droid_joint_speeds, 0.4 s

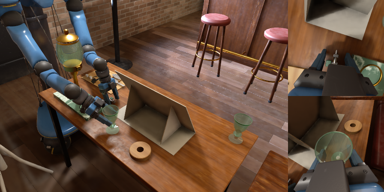R joints 6 50 49 34 -55 -42, 860 -194 824, 72 38 -58, 47 -88 0, 70. L joints -25 45 63 -10 -90 28, 696 -35 761, 34 2 -94, 8 -100 1, 62. Torso joints 477. Base. Camera 1486 -713 1551, -51 62 -59, 77 64 2

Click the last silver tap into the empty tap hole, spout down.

[0.00, 0.00, 0.00, 0.00, 0.00, 0.00, 0.35, -0.02, -0.17, 0.32, -0.01, -0.16, -0.04, 0.34, 0.000, 0.000, 0.000, 0.000]
